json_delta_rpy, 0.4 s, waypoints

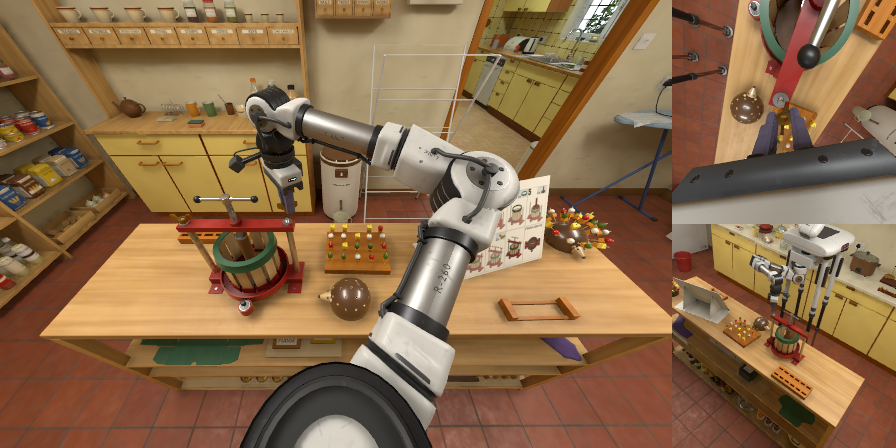R 688 121 310, 0 0 -100, 82 57 0, 19. Base. Head 0 44. Camera 252 0 667, 72 0 -69, 0 -100 0

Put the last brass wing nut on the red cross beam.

{"arm": {"position": {"x": -4.1, "y": 4.5, "z": -5.6}, "grip": 0.00}}
